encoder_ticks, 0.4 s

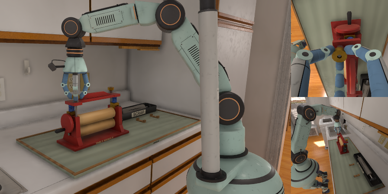R joints -38 23 76 -4 76 73, 432 325 222, -1 0 -100, 82 -57 -1, 23, tips 0 -19 146, 17 9 146, -17 11 146. Torso joints 292. Base. Camera -379 868 426, 63 -75 -21, -76 -65 4
1619,2314,2910,2004,2910,2881,23,0,-19,146,17,9,146,-17,11,146,292,0,0,2048

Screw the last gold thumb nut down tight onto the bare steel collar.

1618,2315,2908,2002,2913,3470,8,0,-5,140,0,1,137,-1,0,137,292,0,0,2048
